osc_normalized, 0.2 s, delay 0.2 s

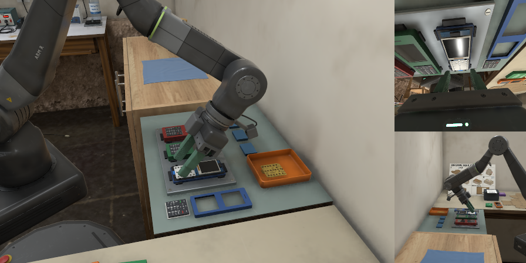R 294 -384 44, -50 32 -81, -54 -84 0, 48. Camera -47 -774 469, 59 59 -55, 70 -71 -1

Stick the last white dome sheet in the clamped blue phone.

[0.007, -0.004, -0.006, -0.125, -0.188, -0.001, 0.74]
